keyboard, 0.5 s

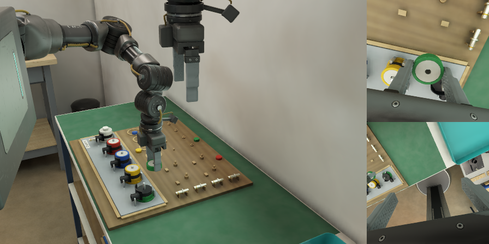R 0 231 673, 0 100 0, 21 0 -98, 110. L -103 615 1017, 0 100 1, 44 0 -90, 49. Base. Camera 1539, -1 42 91, 100 1 0

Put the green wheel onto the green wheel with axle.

L> a23 f11 s54 x13
